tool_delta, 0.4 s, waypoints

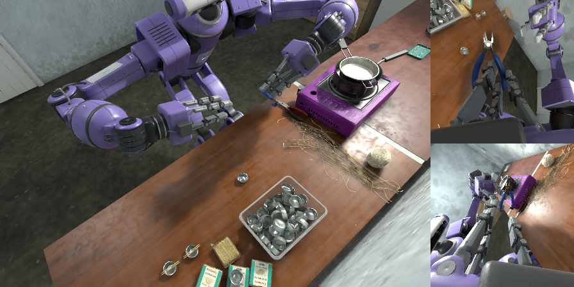R -36 492 471, 84 24 49, -3 92 -40, 30. L 116 535 584, -76 46 -46, -57 -81 13, 14. Camera 801, -8 81 58, 100 10 0

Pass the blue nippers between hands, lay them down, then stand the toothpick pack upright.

R507475553534509495501 L530544498473516496497
